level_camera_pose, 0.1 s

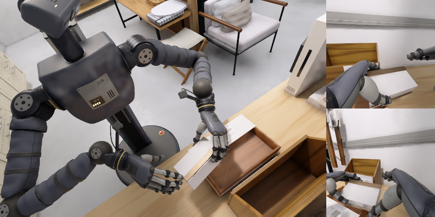R -98 542 199, 74 65 17, 52 -39 -76, 96, tips 15 -12 123, 21 106 124, 4 106 125, -13 107 122, -28 104 102. L 18 579 260, -38 71 -59, -59 30 75, 78, tips 15 0 125, 21 -93 126, 4 -94 125, -13 -94 122, -28 -95 107. Camera 760, -17 77 62, 98 22 0
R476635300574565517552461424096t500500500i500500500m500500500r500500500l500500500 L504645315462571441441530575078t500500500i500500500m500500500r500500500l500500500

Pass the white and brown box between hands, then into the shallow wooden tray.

R478635302570570514552463423096 L500644313460571442447533578064t500474499i500514500m500506500r500504500l500503501
